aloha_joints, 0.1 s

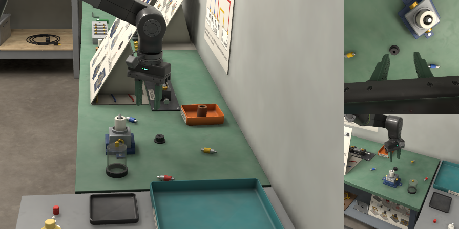R joints 2 42 74 0 65 -57, 608 -87 127, -1 0 -100, -82 57 1, 46. Torso joints 466. Base. Camera 395 -1542 752, 17 90 -41, 98 -17 4
[0.039, 0.724, 1.292, 0.000, 1.131, -0.998, 0.42, 0.466, 0.000, 0.000, 0.000]

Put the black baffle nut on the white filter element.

[0.026, 0.814, 1.230, 0.002, 1.095, -1.153, 0.42, 0.466, 0.000, 0.000, 0.000]
